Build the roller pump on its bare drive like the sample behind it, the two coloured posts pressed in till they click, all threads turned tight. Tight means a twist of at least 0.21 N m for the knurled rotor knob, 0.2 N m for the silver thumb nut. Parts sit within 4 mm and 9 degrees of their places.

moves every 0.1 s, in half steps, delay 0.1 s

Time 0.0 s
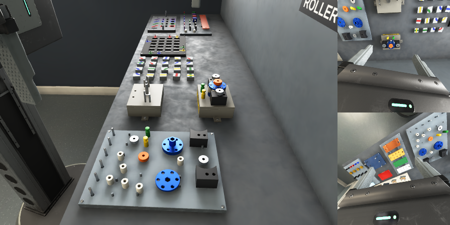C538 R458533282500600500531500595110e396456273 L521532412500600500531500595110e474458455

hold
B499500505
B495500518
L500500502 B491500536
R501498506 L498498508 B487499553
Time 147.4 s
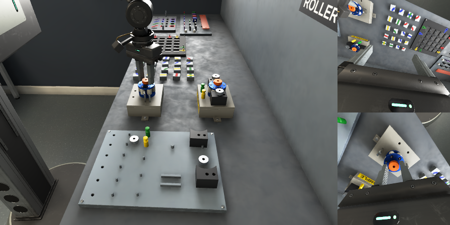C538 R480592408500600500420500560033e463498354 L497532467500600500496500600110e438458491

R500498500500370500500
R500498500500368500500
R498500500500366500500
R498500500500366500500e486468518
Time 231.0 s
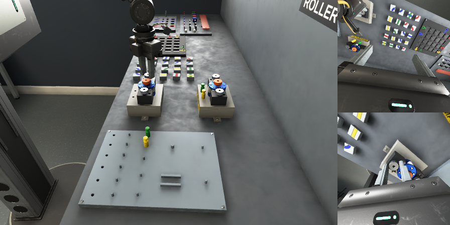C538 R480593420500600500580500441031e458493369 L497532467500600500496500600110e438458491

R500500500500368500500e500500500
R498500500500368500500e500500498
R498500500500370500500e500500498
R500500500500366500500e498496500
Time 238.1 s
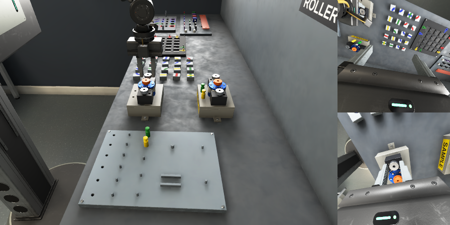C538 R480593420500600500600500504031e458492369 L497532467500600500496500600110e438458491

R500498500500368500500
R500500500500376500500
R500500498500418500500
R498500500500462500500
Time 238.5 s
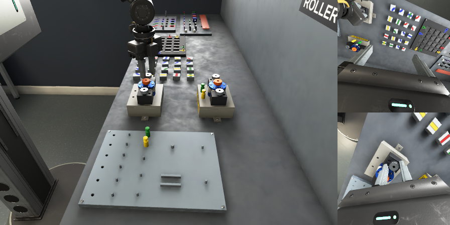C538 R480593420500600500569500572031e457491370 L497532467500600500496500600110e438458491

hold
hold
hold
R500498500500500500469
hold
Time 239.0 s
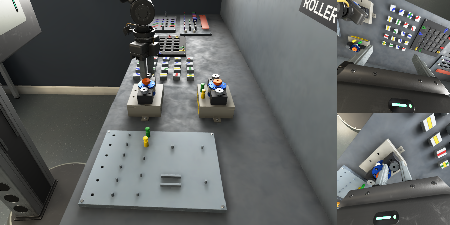C538 R480593420500600500548500588031e457490371 L497532467500600500496500600110e438458491

hold
hold
hold
hold
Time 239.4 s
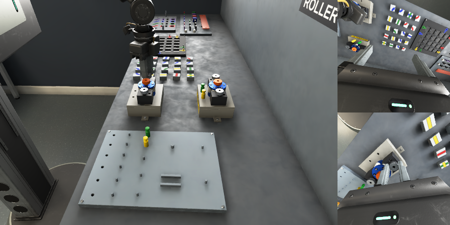C538 R480593420500600500548500588024e457490371 L497532467500600500496500600110e438458491

R498500498500528500500
R498500498500574500500
R498500498500614500500
R498500498500630502500
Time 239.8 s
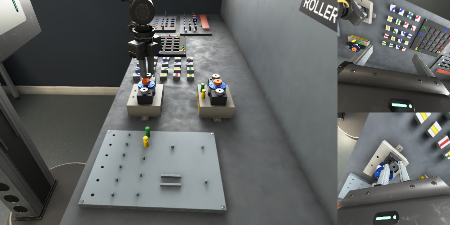C538 R480593420500600500564500576024e457491370 L497532467500600500496500600110e438458491

R498500498500632502500
R498500498500632500500
R498500498500634500500
R496500497500634500500
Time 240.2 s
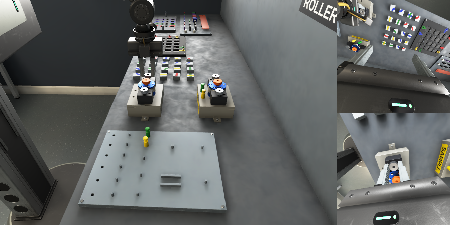C538 R480593420500600500599500489024e460498367 L497532467500600500496500600110e438458491

R496500497500632500500e505520493
R496500497500632500500e502508498
R496500497500634502500e500502500
R496500499500634502500e500502500
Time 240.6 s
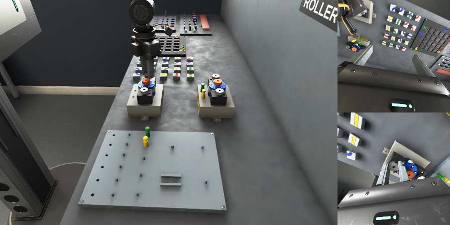C538 R480593420501600500553500415024e461502365 L497532467500600500496500600110e438458491

R496500499500632502500e500500502
R496500499500632500500e500500500
R496500499500630500500e500500500
R496500499500632500500e500502498
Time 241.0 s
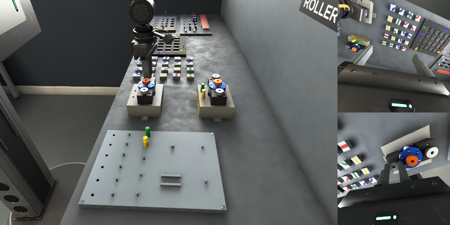C538 R480593420501600500468500405024e461502366 L497532467500600500497500600110e438458491

R496500499502632502500e501500496
R496500499502632500500e500500498
R496500501500632500500e500502500
R496500501500632500500e500500502
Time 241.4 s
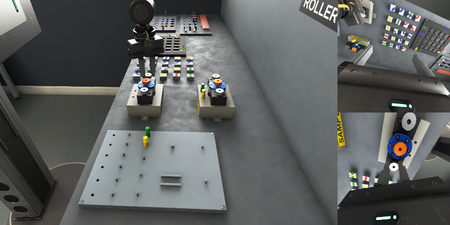C538 R480593420500600500406500465024e461502365 L497532467500600500496500600110e438458491

R498500502500634500500e500498502
R498500502500632500500e500500500
R498498502500632500500e500502498
R498498502500632500500
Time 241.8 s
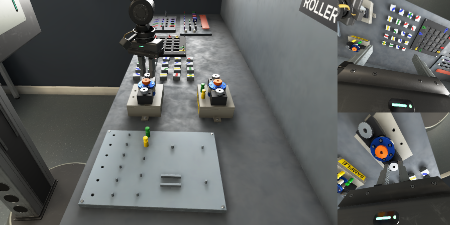C538 R480593420500600500409500541024e461502366 L497532467500600500496500600110e438458491

R498498502500604500500e503512496
R498498500500560500500
hold
hold
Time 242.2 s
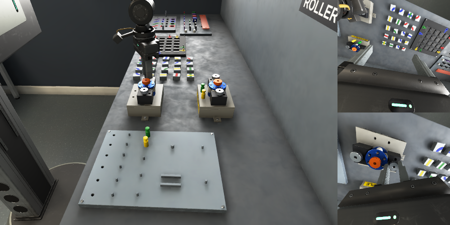C538 R480593420500600500457500590024e461504365 L497532467500600500496500600110e438458491

hold
R500498500500498500510
R500498500500498500507
hold
hold
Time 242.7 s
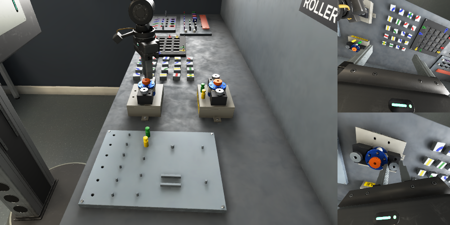C538 R480593420500600500457500590033e462504365 L497532467500600500496500600110e438458491

R500500500500492500500
R500500500500452500500
R498500500500406500500
R498500500500376500500e493468507
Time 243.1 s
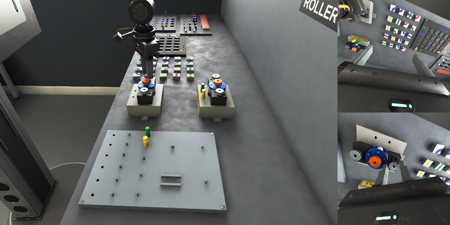C538 R480593420500600500447500585031e461504365 L497532467500600500496500600110e438458491

R500500500500368500500
R500500500500366500500
R500500500500370500500e489468512
R500498500500368500500
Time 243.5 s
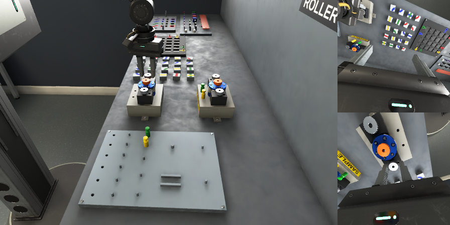C538 R480593420500600500404500526031e460498367 L496532467500600500496500600110e438458491

R498498500500370500500
R498498500500368500500e495488503
R500500500500368500500e498496500
R500502500500368500500e500502498
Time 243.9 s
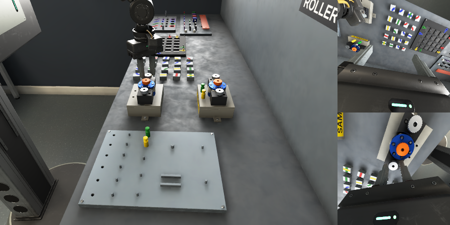C538 R480593420500600500425500434031e458493369 L496532467500600500496500600110e438458491

R502500498500370500500e500500498
R500498500500368500500e503504496
R500500500500368500500
R500500500500370500500e500498500
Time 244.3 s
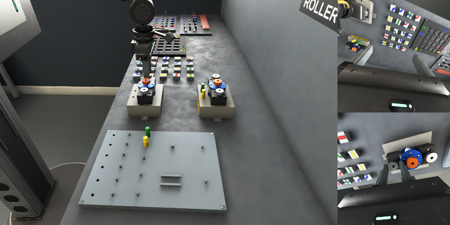C538 R480593420500600500505500400031e458493369 L497532467500600500496500600110e438458491

R500500500500370500500e500500498
R498500500500368500500e500500498
R500500500500368500500e498496500
R500498500500368500500e500500498
